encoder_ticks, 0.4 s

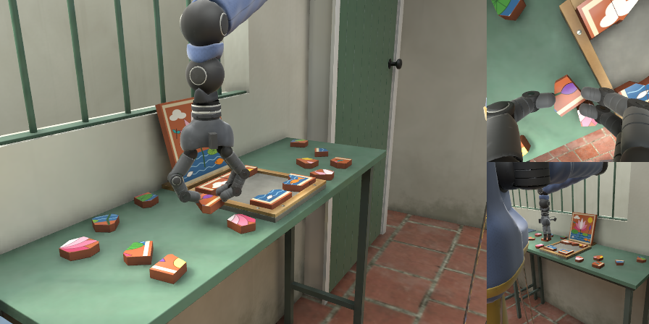R joints 96 33 -112 102 -70 1 -38, 761 -159 850, 1 1 -100, -96 -27 -1, 39, tips 0 -31 159, 15 30 160, -15 30 160. Torso joints 708. Base. Camera 753 712 1189, -7 -96 -28, -100 8 -2
3145,2427,770,3204,1254,2056,1611,39,0,-31,159,15,30,160,-15,30,160,708,0,0,2048

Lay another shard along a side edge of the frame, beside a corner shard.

3190,2552,717,3333,1271,2034,1213,24,0,-23,156,15,24,158,-15,23,158,715,0,0,2048
